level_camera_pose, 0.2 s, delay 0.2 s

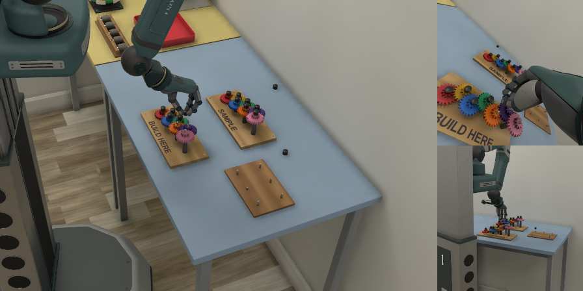R -40 988 1230, 8 100 3, 94 -8 34, 4, tips 16 39 124, 24 58 125, 5 57 125. Base. Camera 1096, 4 67 74, 100 -6 0
R490747557508600503594492534004t500500500i500500500m500500500 B500500500

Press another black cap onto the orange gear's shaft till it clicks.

R485749554508600503594492532000t502522491i497487495m500489495
